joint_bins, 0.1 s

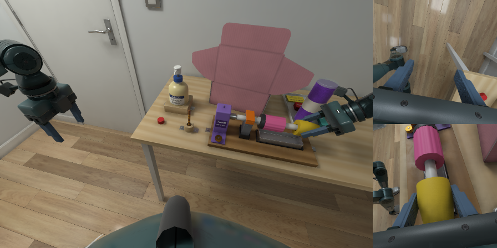R joints 83 68 -104 57 -33 74 -101, 496 -450 103, 21 68 -70, 96 -29 0, 57. L joints 110 61 -113 100 99 -84 -70, 461 329 180, 0 0 -100, 96 -28 -1, 74. Torso joints 370. Base. Head -3 44. Camera 111 -4 521, 71 -3 -70, -5 -100 0

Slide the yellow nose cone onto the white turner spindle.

129 127 129 135 126 122 134 116 128 128 128 128 128 128 128 172 128 128 128 128 128 128
